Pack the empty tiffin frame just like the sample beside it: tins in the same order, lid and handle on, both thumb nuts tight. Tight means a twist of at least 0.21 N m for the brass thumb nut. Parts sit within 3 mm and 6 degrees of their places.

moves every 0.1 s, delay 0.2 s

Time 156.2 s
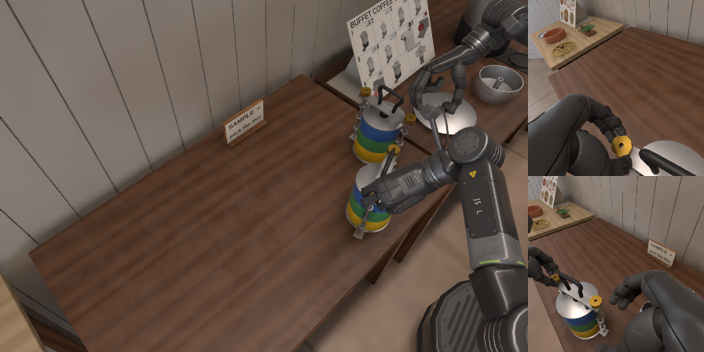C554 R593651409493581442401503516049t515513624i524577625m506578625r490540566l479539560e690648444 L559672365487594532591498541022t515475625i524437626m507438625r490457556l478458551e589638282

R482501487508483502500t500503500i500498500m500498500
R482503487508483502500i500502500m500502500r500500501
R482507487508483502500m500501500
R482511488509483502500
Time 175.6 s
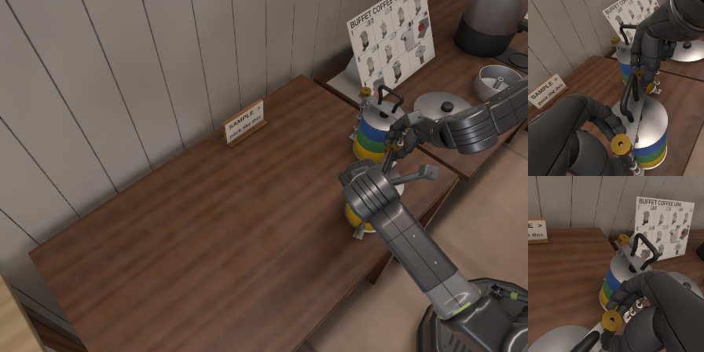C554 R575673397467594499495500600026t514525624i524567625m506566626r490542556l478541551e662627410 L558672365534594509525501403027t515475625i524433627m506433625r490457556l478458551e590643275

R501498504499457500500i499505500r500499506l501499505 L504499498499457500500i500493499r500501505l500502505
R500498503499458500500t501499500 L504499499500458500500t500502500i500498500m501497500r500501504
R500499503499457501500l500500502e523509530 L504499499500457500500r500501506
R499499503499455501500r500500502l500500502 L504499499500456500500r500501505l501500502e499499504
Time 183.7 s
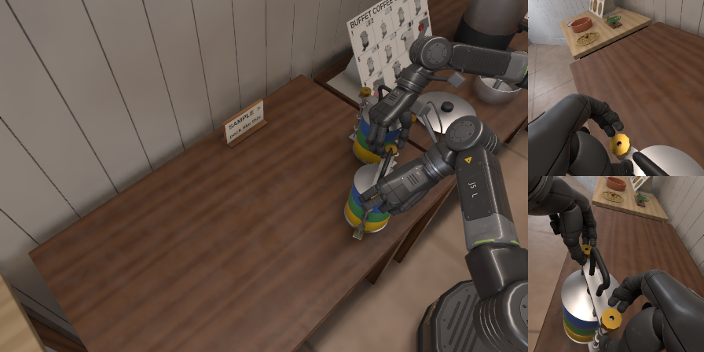C554 R574673398515594469409501460038t515520624i524574626m506574626r490540566l478539559e664638416 L559673365480594528580499559039t515480624i523426626m507427626r490459566l478461559e589636289

Rt500504500i500494500m500494500 L501498500500501500500t500496500i500506500m500506500
Rt500504500i500494500m500494500 Li500506500m500506500
Rt500504500i500499500m500499500 Lt500496500i500506500m500506500
R503499500t500501500i500497499m500498499 Lt500499500i500502499m500502499
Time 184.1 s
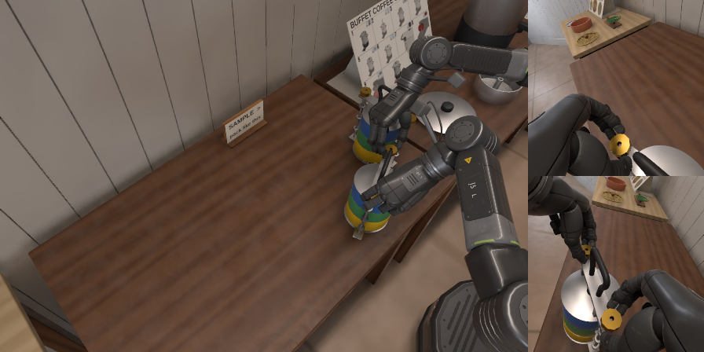C554 R574673398515594469409501460025t515526624i524567626m506567626r490540566l478539559e664636416 L559673365481594528581499559025t515475624i523434626m507435626r490459566l478461559e589636288

R503499500500502500500t500506498i499494498m500496498r500500499 L502499500500501500500t500493498i500503498m499503498
R503499500500507500500t501511497i499491498m500492497r500500497l501500497 L502499500500507500500t501488497i499505498m499505497r500500497l501500498
R503499501500514500500t502514496i499490498m499491497 L501499500500515500500t501485496i499507498m499507497
R504498501500524500500r500500497 L500498499500524500500l501500497
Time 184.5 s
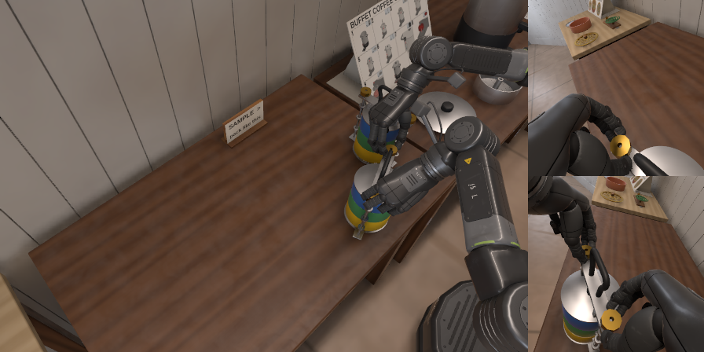C554 R574673398514594468408501462023t515528624i524566626m507565626r490540566l478539559e666637419 L559673365481594528582499558023t515474624i524436625m506436625r490459566l478461559e589636287

R505499501500532500500r500500497l501500498 L499498499500532501500i499508498r500500497e502500466
R505499500500536501500l501500498 L499498499500535501500l500500498
R505499499500536501500i498491497m500494498r500500497l500500498 L499498499500536500500r500500497l500500498
R504499499500537500500l500500498 L498498499501537500500
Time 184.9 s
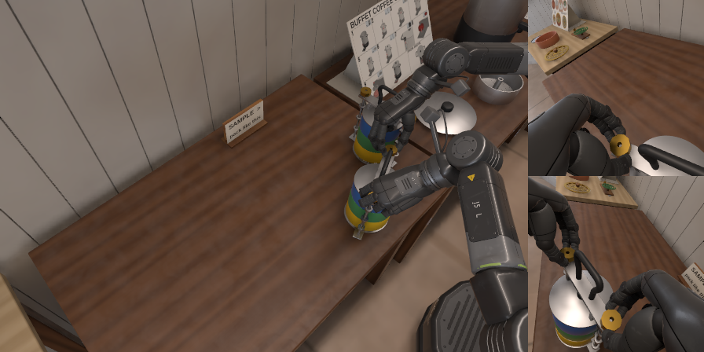C554 R574673398502594466400501497021t515529624i525565626m506564625r490540562l479539556e675634431 L559673365492594533597499524022t516474624i524436625m506437625r490460562l479461556e590636274

R504499499500537500500r500501497l500500498e501473496 L498497500501537500500r500500497l500499498
R504499498501536500500e494475488 L499497500501536501500
R504499498501537500500r500501498l500501498e490480483 L499497500501537501500t499486497r500499498l500499498
R503499498500537500500e485484477 L499497500501537500500
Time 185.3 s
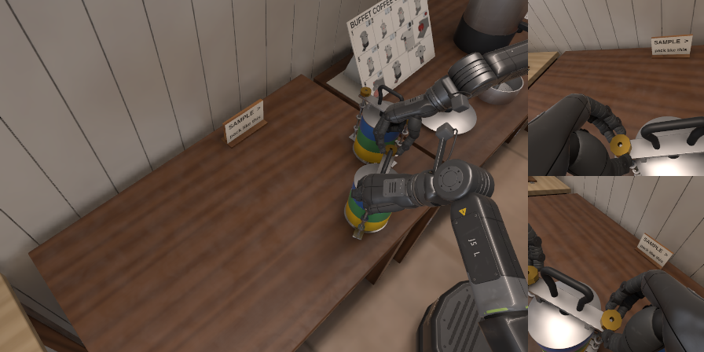C554 R575673398484594470412501547021t514529624i525565626m506564625r490540559l479540553e677624431 L558673365510594532596499472022t516473624i524436625m506437625r491460559l479460554e592639264

R502499498500537500500 L498497501501537500500
R502498498500536500500r500501499l500501499 L498497501501536500500t498487496i499509497r499499499l500499499
R502499497500536500500e478504468 L498497501501536500500
R501499497500537500500e475516465 L499497502500536500500
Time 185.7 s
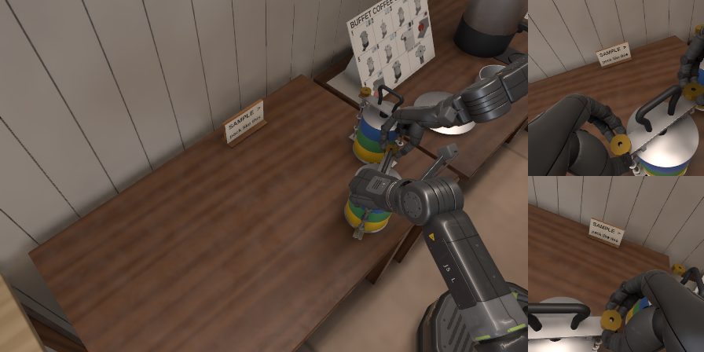C554 R575673397472594482448500585021t514528624i525564626m506563625r490541557l478540552e670619421 L558673365525594523569500427021t516473624i524436626m506437625r491459557l479459552e592641264

R501499497501535500500t503514496r499501499e475526464 L499497502501535500500r500499499l500500499
R501499498500529500500 L500497501501530500500
R502499499500522500500 L501496501501522500500
R502499500500512500500 L502496500500512500500
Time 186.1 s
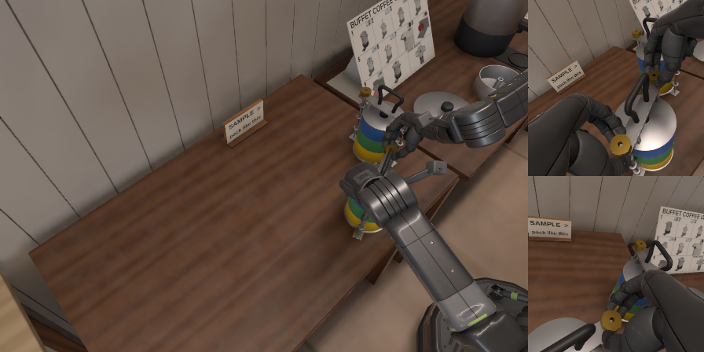C554 R575673397466594499495499600021t514528624i525564626m506563625r490542556l478541551e661626408 L558673365533594509526500403021t515473624i524436625m506437625r490458556l478458551e589643276

hold
L502496500500501500500
R502499500500500500500
hold
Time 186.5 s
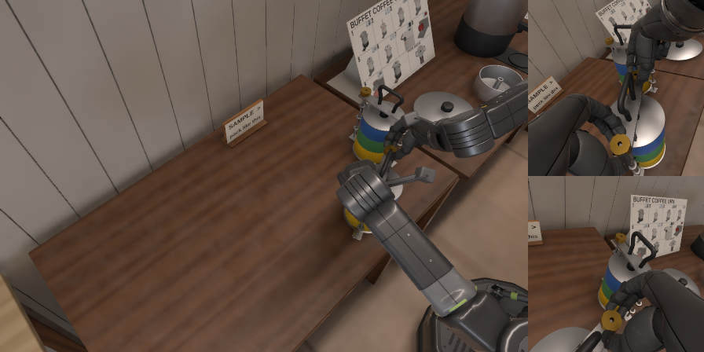C554 R574673396467594504510500600021t514528624i525564626m506563625r490542556l478541551e660627404 L558673365534594504511501401021t515472624i524436625m506437625r490457556l478458551e589643280

Rt502507498i499496499m500498499 Lt500494499i499505499m500504499
Rt500499500i500499500m500499500 L501497500t501500500i500501500m500501500
R501499501i500501500m500501500 Lt500501500i500499500m500499500
Rt500499500i500502500m500502500 Lt500501500i500498500m500498500
R502499500500495500500t500499500i500503500m500503500 L502498499500495500500t500502500i500498500m500498500
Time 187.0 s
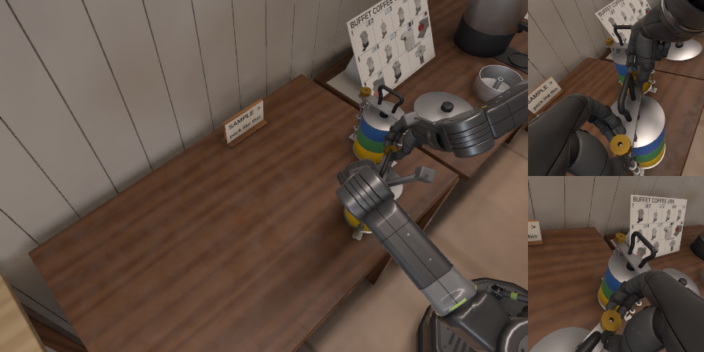C554 R574673397467594504510499600023t514526624i525565626m506564625r490542556l478541551e660627404 L557672365534594505511501401024t515474624i524434626m506436626r490457556l478458551e589643280

R502499501500486500500t500498500i500503500m500503500e507505519 L502499499499485500500t500503500i500497500m500497500
R502498503500474500500t500493500i500508500m500509500r500500503l500500502 L502500499499474500500t500507500i500493500m500492500r500500503l500501503
R501498504499464500500i499506500r500499504l500499503 L502499499499464501500t500504500r500501504e505494466
R501498504499459501500t501497500m500505500r500498507l501498506 L503499498499459501500r500502507l501502506
